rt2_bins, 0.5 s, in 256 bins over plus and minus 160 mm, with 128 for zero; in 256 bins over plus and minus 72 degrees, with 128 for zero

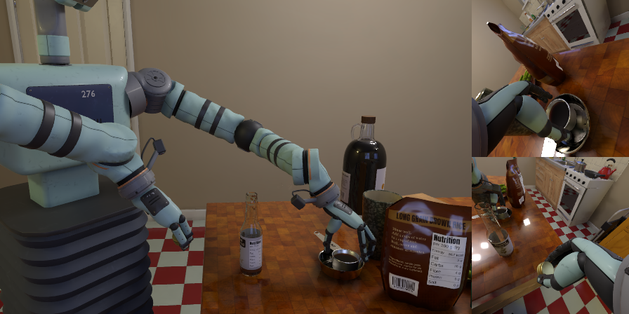R 408 28 128, -18 50 -85, 96 -11 -27, 22, tips 12 21 104, 16 56 105, 3 55 105. L 607 314 47, 0 0 -100, -94 -34 0, 66, tips 13 0 105, 17 -79 107, 4 -79 105. Camera 878 -349 429, -64 73 -25, 75 66 0

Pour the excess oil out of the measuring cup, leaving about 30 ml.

0 128 128 128 128 128 128 235 128 128 128 128 128 128 128 128 128 127 128 124 128 128 128 56 128 127 128 128 130 128 128 129 128
